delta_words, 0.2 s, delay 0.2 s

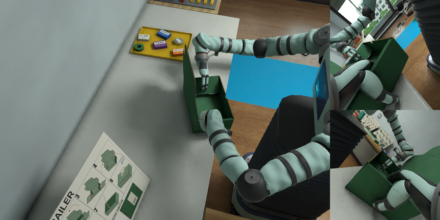R 188 975 873, 0 96 -29, 0 -29 -96, 49, tips 13 11 104, 18 71 105, 4 74 105. L 205 997 655, -1 100 -1, -24 -1 -97, 61, tips 12 -3 104, 18 -76 105, 3 -76 105. Base. Camera 1812, 1 80 60, 100 -1 0

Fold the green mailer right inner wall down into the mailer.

R left 5 down 14 away 3 tipaway 9 ccw 5 close 14t500507499i500492500m500493500 L right 1 down 7 near 1 tipnear 1 open 2t501499500m500495501 B500500500
